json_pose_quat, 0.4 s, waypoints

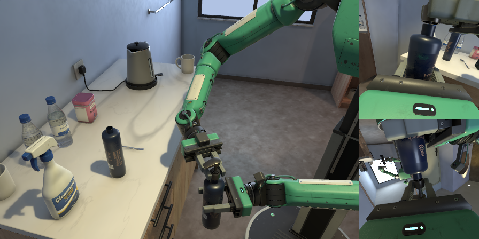R 535 -231 328, 47 88 -9, -88 47 1, 29. L 553 -244 221, 78 -63 1, -63 -78 -1, 55. Camera 951 36 850, -59 -56 -58, -69 73 0
{"right": {"position": [0.535, -0.231, 0.328], "rotation": [0.577, -0.375, 0.635, 0.351], "gripper": 0.029}, "left": {"position": [0.553, -0.244, 0.221], "rotation": [0.234, 0.664, -0.236, 0.670], "gripper": 0.055}}

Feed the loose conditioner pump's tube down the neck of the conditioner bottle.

{"right": {"position": [0.535, -0.230, 0.320], "rotation": [0.581, -0.372, 0.634, 0.350], "gripper": 0.024}, "left": {"position": [0.553, -0.244, 0.222], "rotation": [0.234, 0.664, -0.235, 0.670], "gripper": 0.050}}
